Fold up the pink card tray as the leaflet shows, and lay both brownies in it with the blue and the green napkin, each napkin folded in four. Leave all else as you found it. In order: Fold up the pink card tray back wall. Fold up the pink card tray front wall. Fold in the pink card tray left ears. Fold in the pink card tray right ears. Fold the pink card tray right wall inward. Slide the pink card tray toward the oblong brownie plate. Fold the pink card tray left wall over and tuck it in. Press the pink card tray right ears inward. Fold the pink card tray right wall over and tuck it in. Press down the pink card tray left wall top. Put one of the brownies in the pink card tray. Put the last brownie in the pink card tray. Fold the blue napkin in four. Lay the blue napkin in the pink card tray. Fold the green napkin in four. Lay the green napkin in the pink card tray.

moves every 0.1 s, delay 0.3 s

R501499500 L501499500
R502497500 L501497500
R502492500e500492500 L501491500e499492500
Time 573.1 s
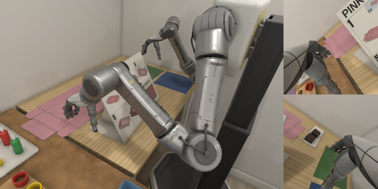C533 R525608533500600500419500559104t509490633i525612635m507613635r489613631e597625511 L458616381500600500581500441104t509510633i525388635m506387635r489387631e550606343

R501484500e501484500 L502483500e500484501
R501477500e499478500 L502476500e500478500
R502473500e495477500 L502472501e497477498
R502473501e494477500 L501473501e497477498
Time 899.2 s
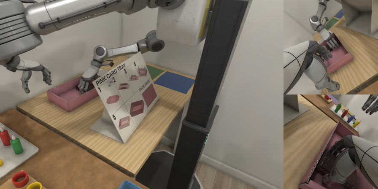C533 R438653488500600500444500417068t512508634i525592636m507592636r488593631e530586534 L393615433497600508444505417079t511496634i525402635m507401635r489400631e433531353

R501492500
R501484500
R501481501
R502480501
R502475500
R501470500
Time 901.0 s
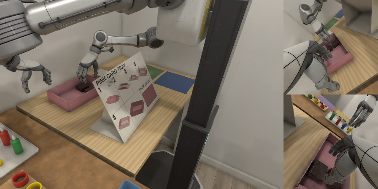C533 R437631488499600499444498417068t512509634i525593636m507593636r488593631e529582541 L393615433497600508444505417079t511496634i525402635m507401635r489400631e433531353

R486485496486513519500e524515491
R485481504485517522500e530518488
R485478514485522524500e535519486
R488476527486526524500e538518484
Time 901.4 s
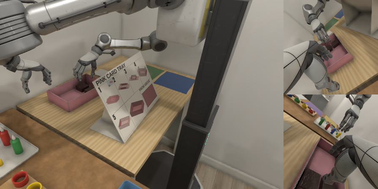C533 R432628484479597486437476426068t512509634i525593636m507593636r488593631e535586540 L393615433497600508444505417079t511496634i525402635m507401635r489400631e433531353

R494475541487531523500e541517481
R503479555489535521500e543515480
R514484566491538518500
R525490573493540514500
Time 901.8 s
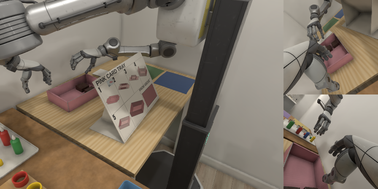C533 R424618492444581481431442457068t512509634i525593636m507593636r488593631e550594534 L393615433497600508444505417079t511496634i525402635m507401635r489400631e433531353

R536496576495540510500e541509476
R546502574497539506500e538506477
R552507568498537503500e534503482
R553510559499533501500e528501484
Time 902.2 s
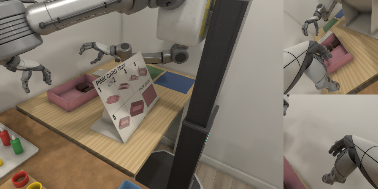C533 R430612521424564508436424502068t512509634i525593636m507593636r488593631e568599527 L393615433497600508444505417079t511496634i525402635m507401635r489400631e433531353

R550511548499528499500e523501485
R543510535499523498500e517500487
R532507524500516498500e511500490
R519504513500509499500e505500494
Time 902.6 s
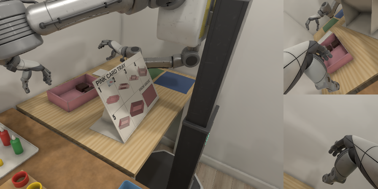C533 R451615549434563541447422534068t512509634i525593636m507593636r488593631e584600519 L393615433497600508444505417079t511496634i525402635m507401635r489400631e433531353

hold
R502500501500502500500
hold
hold
